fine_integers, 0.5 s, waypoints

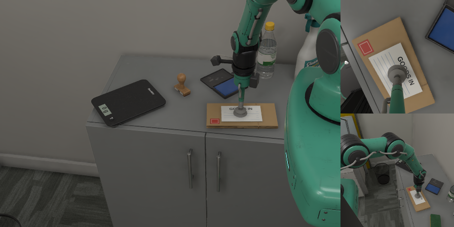R 242 -449 11, 1 -1 -100, -24 -97 1, 0. Camera 219 572 903, 18 -73 -65, -98 -18 -7
24188,-44892,1083,31079,-3854,153,0

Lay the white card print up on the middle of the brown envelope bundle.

24195,-44978,817,31077,-3854,159,4000
